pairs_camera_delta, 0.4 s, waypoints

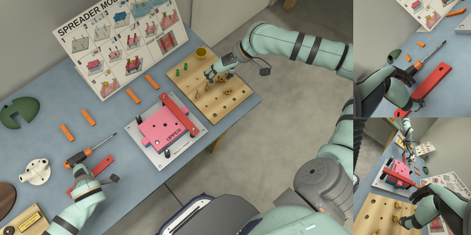R 138 -126 914, 1 34 94, -99 15 -4, 42, tips 13 12 105, 18 67 105, 3 67 106. L -290 190 943, -1 33 94, 68 69 -24, 41, tips 13 -13 105, 18 -66 105, 3 -66 105. Base. Camera 959, 0 -34 -94

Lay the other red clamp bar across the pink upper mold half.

R: position x=+0 y=+0 z=+0 grip=+1 thumb thumb_x=+0 thumb_y=-1 thumb_z=+0 index index_x=+0 index_y=+0 index_z=+0 middle middle_x=+0 middle_y=+0 middle_z=+0 | L: position x=+1 y=+4 z=+10 grip=-12 thumb thumb_x=+0 thumb_y=-6 thumb_z=+0 index index_x=+0 index_y=+6 index_z=+0 middle middle_x=+0 middle_y=+6 middle_z=+0 | base forward=+0 left=+0 turn_left=+0.0
